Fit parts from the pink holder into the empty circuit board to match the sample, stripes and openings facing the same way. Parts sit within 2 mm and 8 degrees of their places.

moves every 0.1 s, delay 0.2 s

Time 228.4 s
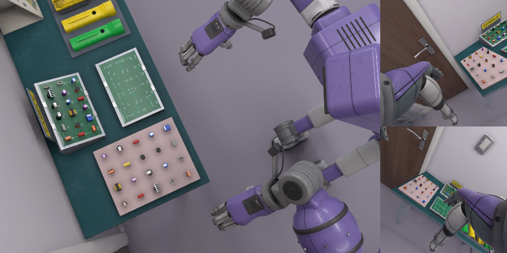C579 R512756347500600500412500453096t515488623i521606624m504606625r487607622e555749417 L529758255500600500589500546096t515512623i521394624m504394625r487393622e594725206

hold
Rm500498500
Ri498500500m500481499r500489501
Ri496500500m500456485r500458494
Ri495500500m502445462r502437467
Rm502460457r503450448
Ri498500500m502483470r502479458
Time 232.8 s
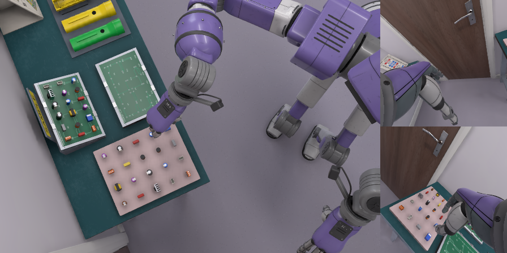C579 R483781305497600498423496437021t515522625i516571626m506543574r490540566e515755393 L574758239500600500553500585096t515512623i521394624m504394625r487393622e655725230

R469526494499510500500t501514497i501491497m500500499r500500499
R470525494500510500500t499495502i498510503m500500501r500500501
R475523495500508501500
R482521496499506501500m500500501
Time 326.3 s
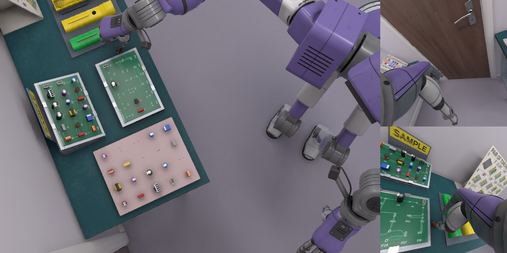C579 R445803375496600500400496507010t515529625i515565626m507544574r490541566e535760415 L574758239500600500553500585096t515512623i521394624m504394625r487393622e654726230

R500503500500500500500
hold
hold
hold
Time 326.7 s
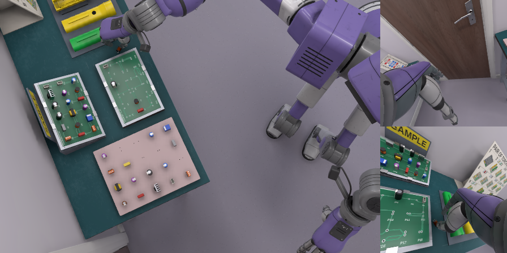C579 R445806375496600501400496508010t515529625i515565626m507544574r490541566e534759415 L574758239500600500553500585096t515512623i521394624m504394625r487393622e654726230

hold
R501501501493503500500t500501500i500499500
R501503502486505500500
R502506504483506500500
R502508503483506501500
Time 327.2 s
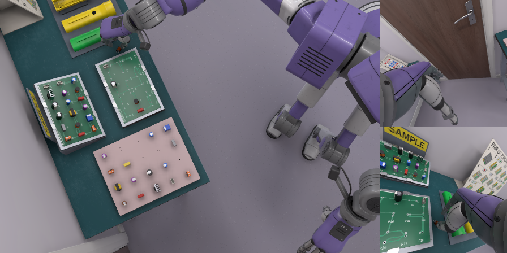C579 R445807375496600494401496511010t515529625i515564626m507544574r490541566e535760416 L574758239500600500553500585096t515512623i521394624m504394625r487393622e654726230

R502509502486505501500
R501510502490504501500
R501509501
R500509501498500500500
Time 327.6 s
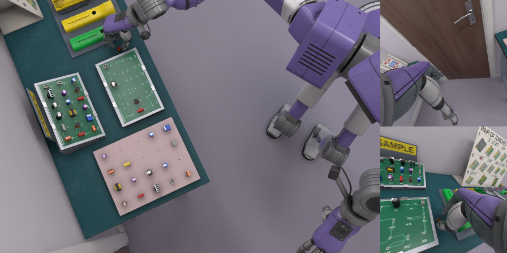C579 R446810375493596472402499520009t515530625i515564626m507544574r490541566e541766418 L574758239500600500553500585096t515512623i521394624m504394625r487393622e654726230

R500507500
R500506500
R500504500
hold
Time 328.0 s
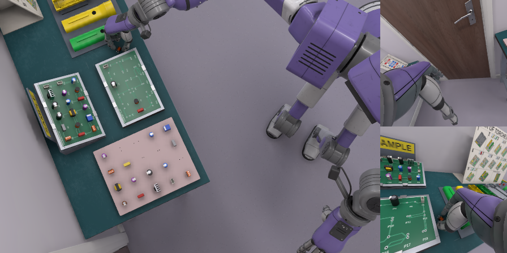C579 R446813375493595470402499520009t515530625i515564626m507544574r490541566e542767418 L574758239500600500553500585096t515512623i521394624m504394625r487393622e654726230

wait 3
R500501500
hold
hold
Rt500505500i501494500
hold
Rt500506500i501494500
Rt499506500i500494500
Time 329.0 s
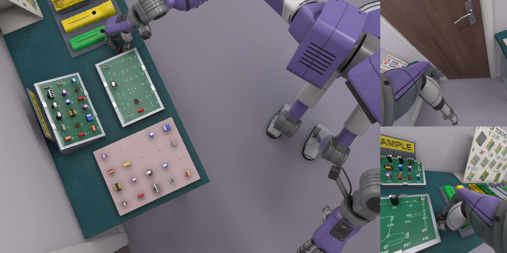C579 R446814375493595470402499520008t515530625i516563626m507544574r490541566e542767418 L574758239500600500553500585096t515512623i521394624m504394625r487393622e654726230

Rt500504499i500496499
R499502500t500505498m500500498r500500498
Ri501496498m500500497r500500497
Rm500500497
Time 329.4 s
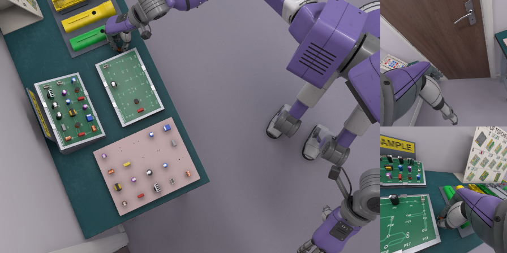C579 R446813375493595470402499520002t516534626i516558627m507544574r490541566e542767418 L574758239500600500553500585096t515512623i521394624m504394625r487393622e654726230

Rm500500497r500500498
hold
hold
hold
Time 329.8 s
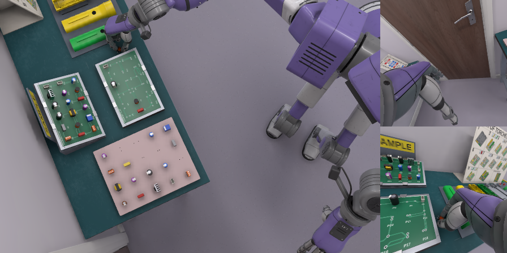C579 R446814375493595470402499520002t516533625i516557626m507544570r490541563e541767418 L574758239500600500553500585096t515512623i521394624m504394625r487393622e654726230

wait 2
R500501501
R500499501
R499496501
R499492500
R499489500
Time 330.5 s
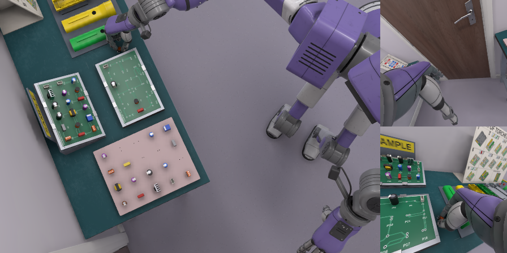C579 R446813376493595470402499520002t515534625i516558626m507544570r490541562e542767418 L574758239500600500553500585096t515512623i521394624m504394625r487393622e654726230

R500488500
R500490501
R500493500
R500496500
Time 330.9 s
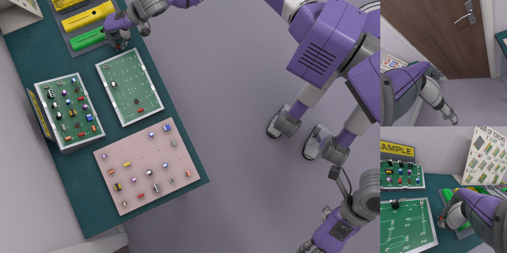C579 R446809376493595470402499520002t515534625i516558626m507544570r490541562e541767418 L574758239500600500553500585096t515512623i521394624m504394625r487393622e654726230

R500498500
hold
hold
R499493500499501496500
R498485500498500492500
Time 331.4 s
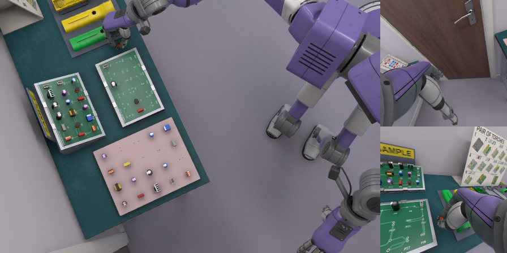C579 R446807376493595470402499520002t515534625i516558626m507544570r490541562e541766418 L574758239500600500553500585096t515512623i521394624m504394625r487393622e654726230

R500474497
R504469493500498498500e496489500
R514475478500495499500
R524488462500491499500
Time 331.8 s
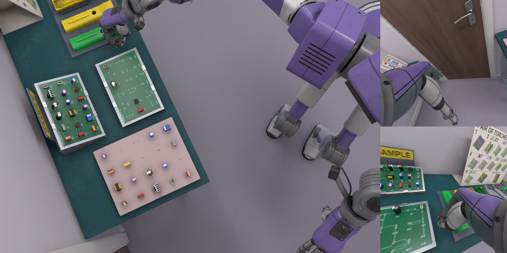C579 R446802375500595468402506520002t515534625i516558626m507544570r490541562e539764417 L574758239500600500553500585096t515512623i521394624m504394625r487393622e654726230

R530497451500488500500
R534499444500486500500
R536499442499485499500
R536500441499485499500e490494494
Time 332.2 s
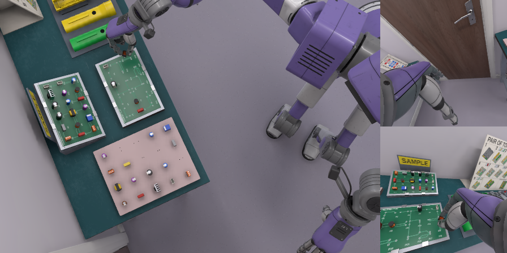C579 R454795362503595469401507509002t515534625i516558626m507544570r490541562e538762417 L574758239500600500553500585096t515512623i521394624m504394625r487393622e654726230

R537500441499485499500e486490491
R536501442499485499500
R535500442499485499500
R535500442499486500500t502504499i500497499r500500499
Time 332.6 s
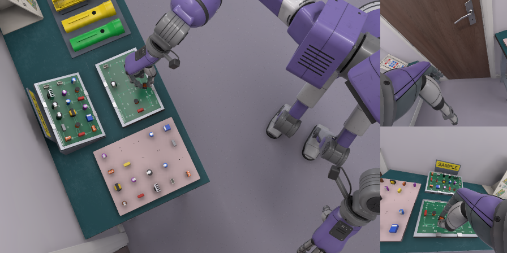C579 R470795337511595470401507487002t515534625i516558626m507544570r490541562e534760415 L574757239500600500553500585096t515512623i521394624m504394625r487393622e654726230

R536500442499486500500
R536500443499486499500
R536500443499485499500
R534501445500486499500
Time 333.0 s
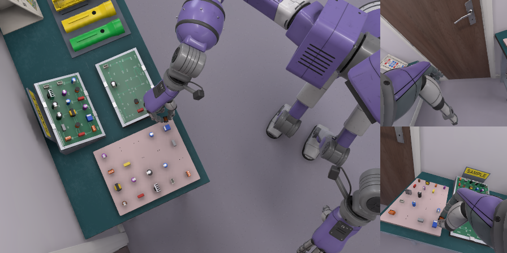C579 R485795312517595472406507467002t516534625i516558626m507544570r490541562e524756406 L574758239500600500553500585096t515512623i521394624m504394625r487393622e654726230

R527505456500489500500
R520512468499492500500
R509523485
R503531495
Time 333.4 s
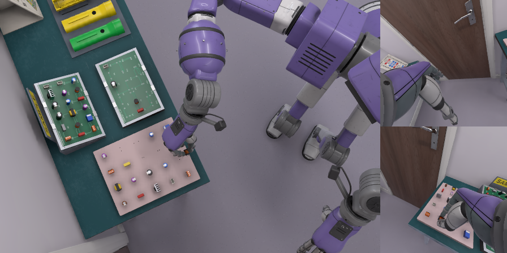C579 R499796290523594476414508449002t516534625i516558626m507544570r490541561e513747390 L574758239500600500553500585096t515512623i521394624m504394625r487393622e654726230

R500526500
R499517501
R499510500
R500508500
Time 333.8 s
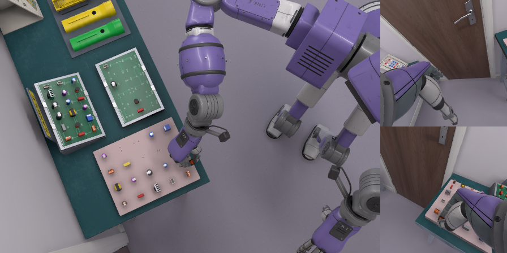C579 R502806286524594476416508446002t516534625i516558626m507544570r490541561e511745385 L574758239500600500553500585096t515512623i521394624m504394625r487393622e654726230

R500506500
hold
R500501500t499504499
hold
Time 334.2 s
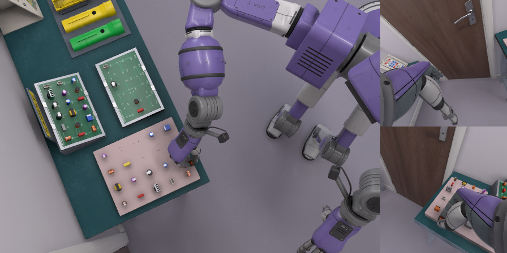C579 R502810286524594476416508446002t516534625i516558626m507544570r490541561e511746385 L574758239500600500553500585096t515512623i521394624m504394625r487393622e654726230

hold
Rt500502499i500498499
Rt501500500i500499500
Rt501499500i500501500
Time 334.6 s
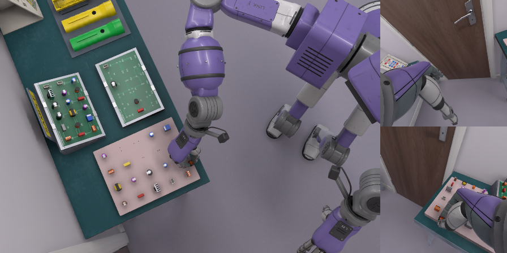C579 R502810286524594476416507447002t515534624i516558626m507544570r490541561e511746385 L574758239500600500553500585096t515512623i521394624m504394625r487393622e654726230

Rt501498500i500502500
Rt501498500i500503500
Rt500497500i499504500
Rt500496500i499507500m500500502r500500502
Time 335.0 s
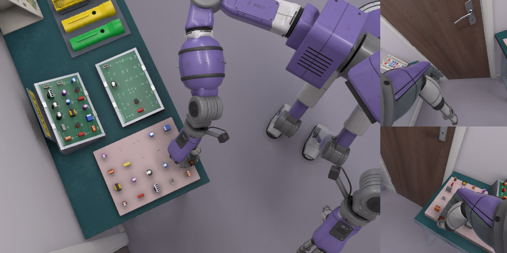C579 R502810286524594476416507447004t516532625i516558626m507544570r490541561e511746385 L574758239500600500553500585096t515512623i521394624m504394625r487393622e654726230

Rt499498500i499508500r500500503
Ri499507500m500500502r500500503
Ri499505500m500500502r500500503
hold
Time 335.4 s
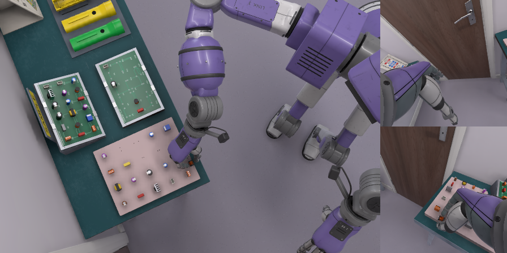C579 R502810286524594476416507447010t516529625i515563625m507544571r490541563e511746385 L574758239500600500553500585096t515512623i521394624m504394625r487393622e654726230

Rm499500502
hold
Ri500501501
hold
Ri500500501
R500500501496501499500i499500501
R500500503488503498500
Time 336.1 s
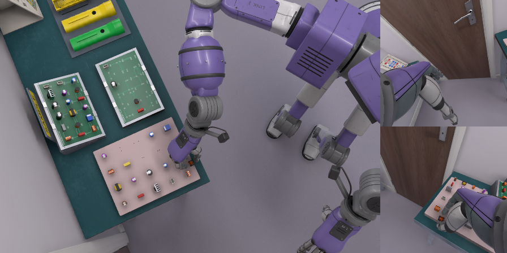C579 R502810286523594476416507447012t515529625i515566625m506544574r490541566e511746385 L574758239500600500553500585096t515512623i521394624m504394625r487393622e654726230

R500502505482505497500
R499502505478506497500i500498500
R500503505478506497500i500498499
R500504504480505498500e510507517
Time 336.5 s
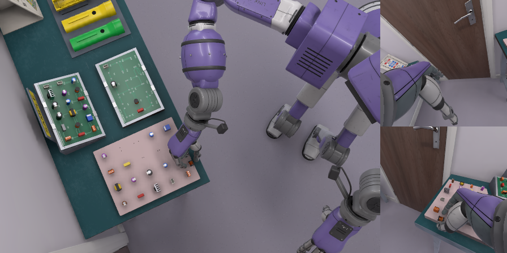C579 R501810286524587457413500450012t515529625i515567626m506544574r490541566e514749391 L574758239500600500553500585096t515512623i521394624m504394625r487393622e654726230

R501504503485503498500i500499499e507504510
R501503502490501499500
R500502501494501500500
hold
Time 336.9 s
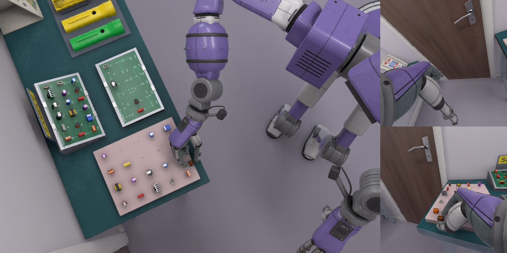C579 R502811287524573436410491457011t515529625i515564625m506544574r490541566e518752398 L574757239500600500553500585096t515512623i521394624m504394625r487393622e654726230

hold
R500500500
hold
Ri500501501
hold
Ri500501500
hold
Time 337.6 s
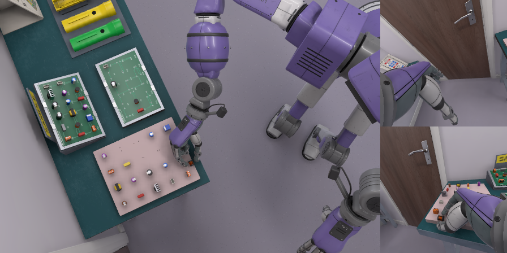C579 R502811287523570433410489458011t515529625i515565626m506544574r490541566e519753399 L574758239500600500553500585096t515512623i521394624m504394625r487393622e654726230

Rt500506500i500494500
Ri500495500
Rt500506500i500494500
Rt500505500i501493500
Rt500505500
R500501500t500504498i501495498m500500499
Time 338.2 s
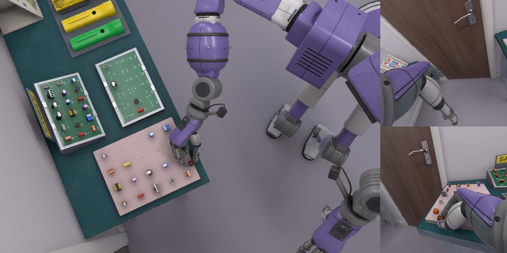C579 R502811287523570433410489458003t515534625i516561626m506544574r490541566e519753399 L574758239500600500553500585096t515512623i521394624m504394625r487393622e654726230

Rm500500498r500500498
Rm501500497r500500497
Rm501500497
R500500500m500500497r500500498
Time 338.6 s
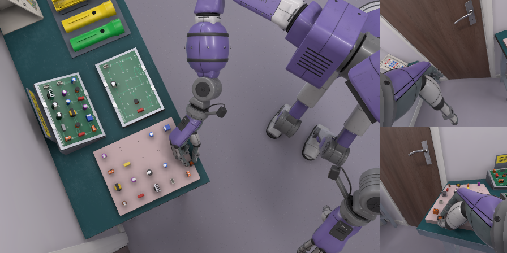C579 R502811287523570433410489458002t515535624i516560626m506544573r490541566e519753399 L574758239500600500553500585096t515512623i521394624m504394625r487393622e654726230

hold
hold
hold
hold
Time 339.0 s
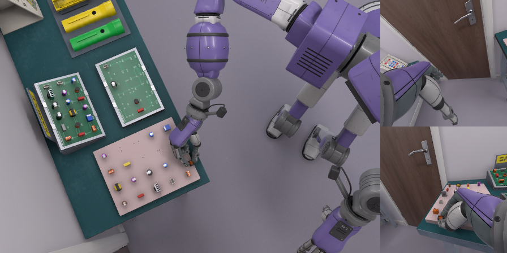C579 R501811287523570433410489458002t515535624i516559626m506544570r490541562e519753399 L574758239500600500553500585096t515512623i521394624m504394625r487393622e654726230

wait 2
R500499500
R500497500
R500493500
R500489500
R500484500
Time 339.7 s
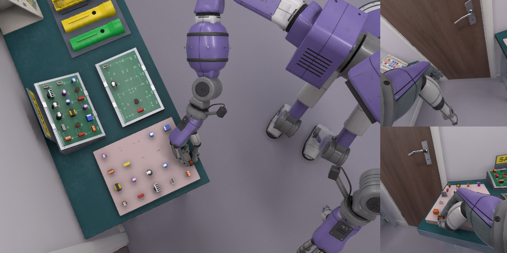C579 R502810287523570433410489458002t515535624i516559626m506544570r490541562e519753399 L574758239500600500553500585096t515512623i521394624m504394625r487393622e654726230

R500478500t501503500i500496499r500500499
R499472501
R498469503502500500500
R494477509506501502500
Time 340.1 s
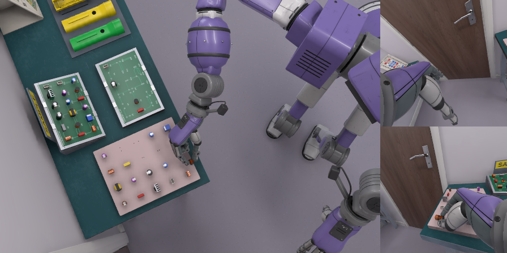C579 R501803287523570433410489458002t515534624i516559626m506544570r490541562e520753402 L574758239500600500553500585096t515512623i521394624m504394625r487393622e654726230

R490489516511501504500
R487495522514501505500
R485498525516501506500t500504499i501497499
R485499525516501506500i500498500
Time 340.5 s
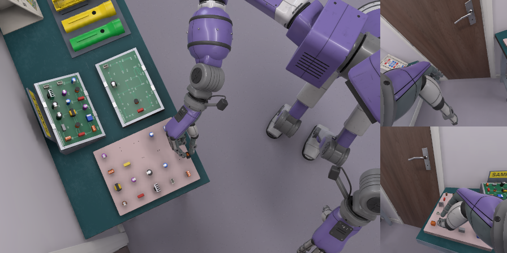C579 R498795292519578441410490458000t516536624i516556625m506544569r490541561e523751405 L574758239500600500553500585096t515512623i521394624m504394625r487393622e654726230

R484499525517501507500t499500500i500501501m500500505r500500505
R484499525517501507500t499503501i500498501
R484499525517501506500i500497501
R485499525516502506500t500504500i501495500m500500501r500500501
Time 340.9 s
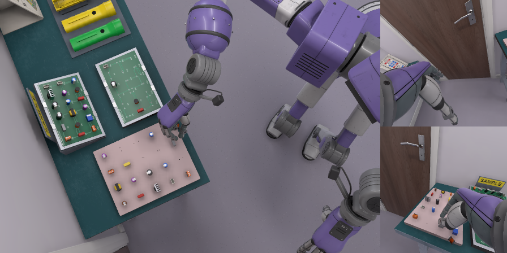C579 R492795304511591460410492457000t515538624i516556625m506544572r490540564e525751408 L574758239500600500553500585096t515512623i521394624m504394625r487393622e654726230

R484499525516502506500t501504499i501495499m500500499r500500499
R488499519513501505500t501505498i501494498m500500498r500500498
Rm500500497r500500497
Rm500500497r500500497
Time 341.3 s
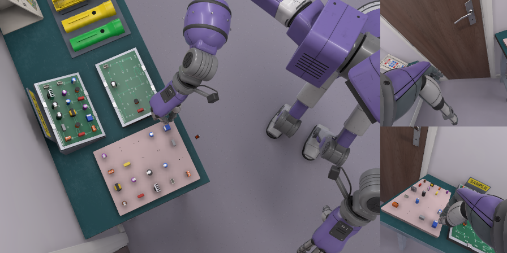C579 R485795315502598482410494458000t515541625i517553626m506544574r490541566e525750408 L574758239500600500553500585096t515512623i521394624m504394625r487393622e654726230

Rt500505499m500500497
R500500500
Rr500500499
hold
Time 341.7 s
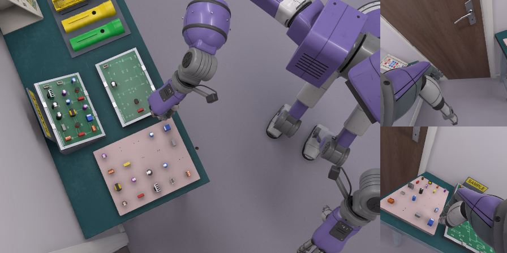C579 R484795316501599485410495457000t515541625i517552626m506544570r490541562e525750408 L574758239500600500553500585096t515512623i521394624m504394625r487393622e654726230

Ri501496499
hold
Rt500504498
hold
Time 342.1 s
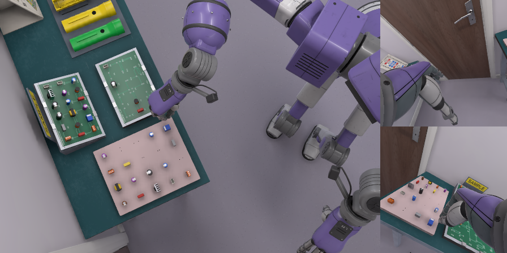C579 R484795316501599485410495457000t515541625i517553626m506544569r490541562e525750408 L574758239500600500553500585096t515512623i521394624m504394625r487393622e654726230

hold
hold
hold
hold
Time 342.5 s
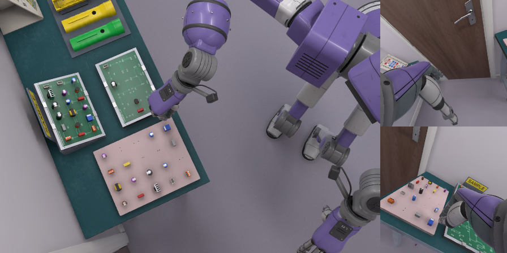C579 R484795316501599485410495457000t515541624i517552626m506544569r490541562e525750408 L574758239500600500553500585096t515512623i521394624m504394625r487393622e654726230

R500498511502501500500t500503499i500497499
R501496523504501501500t500499500i499501500m500500501r500500501
R503494537505502502500t500490500i499510500m500500503r500500503
R504495545506503502500t500485500i498515500m500500505r500500504
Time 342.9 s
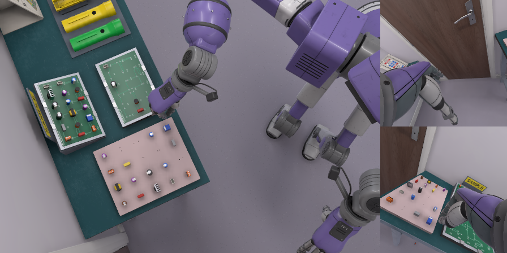C579 R484794320501599487409495458000t515541624i517552626m506544569r490541562e526750408 L574758239500600500553500585096t515512623i521394624m504394625r487393622e654726230

R505496551507504502500i499514500e534503528
R505498554506505502500i499508500e539503528
R507500555504505501500e544504527
R508502555502506501500e550505524
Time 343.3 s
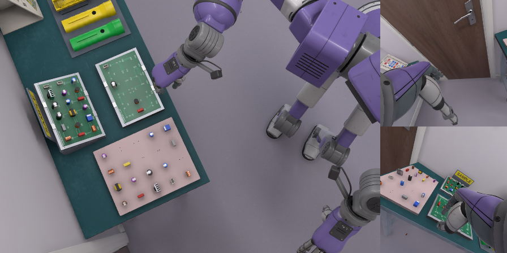C579 R486792339497600496408496462014t515527624i515567626m506544574r490541566e538752419 L574757239500600500553500585096t515512623i521394624m504394625r487393622e655725230

R509508558501506500500e555504522
R510515559501507500500e557505518
R512522553500507500500e552506511
R513528542500507500500t500501500
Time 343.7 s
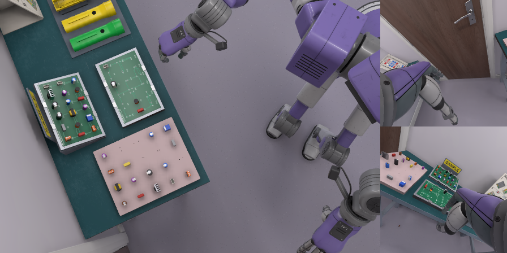C579 R490794363496600499405496470016t515526624i515568626m506544574r490541566e559754429 L574758239500600500553500585096t515512623i521394624m504394625r487393622e654726230

R513535525500506500500
R513540512500505500500
R513549505500505500500
R512556502501504500500
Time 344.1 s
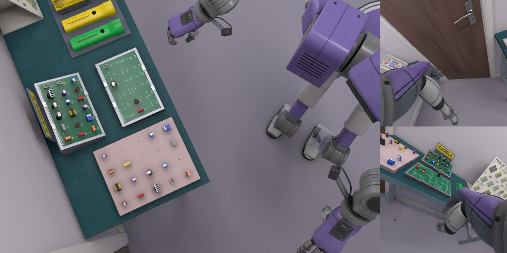C579 R495807378495600499402495479015t515526624i515568626m506544574r490541566e578758432 L574758239500600500553500585096t515512623i521394624m504394625r487393622e655725230

R511560500501504500500
R512559500500504500500
R514557499500504500500
R516554497500504500500
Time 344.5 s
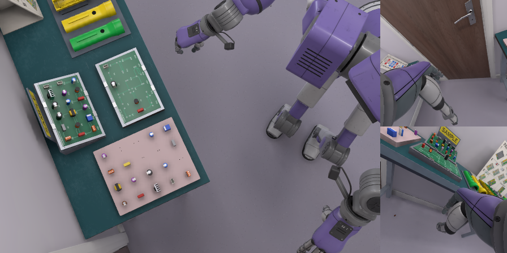C579 R500831379495600500401495485015t515526624i515568626m506544574r490541566e585771429 L574758239500600500553500585096t515512623i521394624m504394625r487393622e655725230

R518551494500504500500
R520553491500504499500e520532478
R520552490500503500500e513523483
R520551490500503500500e506516488
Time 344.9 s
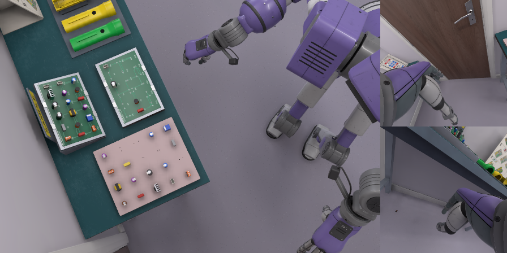C579 R508857377496600500400496492015t515526624i515568626m506544575r490541566e596790419 L574758239500600500553500585096t515512623i521394624m504394625r487393622e655725230

R520551490e501513489
R520553491500502500500e498514489
R518552493e495515488
R517553493500500500500e494517486
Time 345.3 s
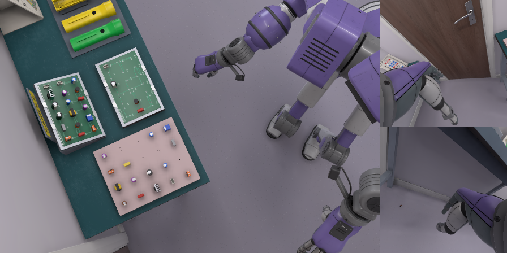C579 R515876373496600500400496494015t515526624i515568626m506544575r490541566e597795415 L574757239500600500553500585096t515512623i521394624m504394625r487393622e654725230

R516551493e492518484
R514547495e492517483
R511538496e494515485
R508528497e495512488
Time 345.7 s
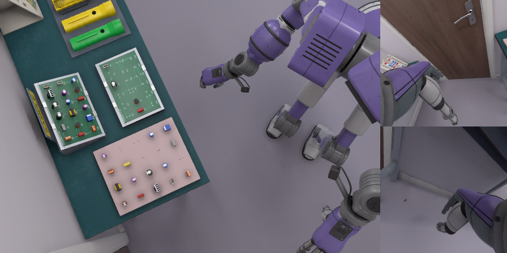C579 R523900370495600500400495495015t515526624i515568626m506544575r490541566e594804407 L574757239500600500553500585096t515512623i521394624m504394625r487393622e654725230

R505514499e497506494
R501504500e499501498
hold
hold
